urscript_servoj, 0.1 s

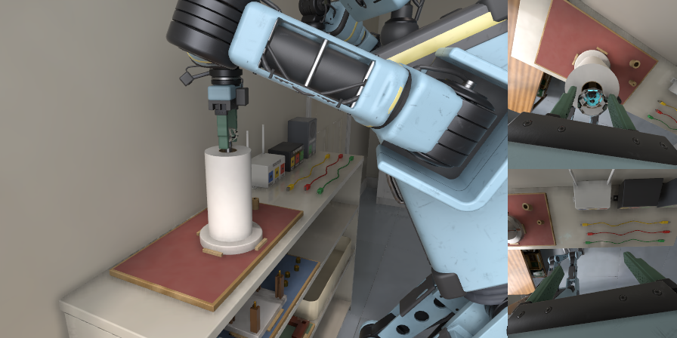R joints 170 77 -106 121 -59 115 -131, 324 -380 365, 0 0 -100, 0 -100 0, 110. L joints 141 21 -100 101 113 -85 81, 448 51 258, 0 0 -100, 7 -100 0, 57. Torso joints 415. Base. Camera 168 808 446, 27 -91 -30, -96 -28 -1
servoj([2.9752, 1.3416, -1.8471, 2.1072, -1.0229, 2.0086, -2.2821]) # right
rq_move(0) # right
servoj([2.4645, 0.3670, -1.7462, 1.7715, 1.9748, -1.4868, 1.4153]) # left
rq_move(122) # left
set_torso([0.415])
set_base([0.000, 0.000, 0.0000])

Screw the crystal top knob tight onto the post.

servoj([2.5183, 0.3637, -1.8098, 1.7739, 2.0205, -1.4319, 1.9053]) # left
set_base([0.000, 0.000, -0.0001])
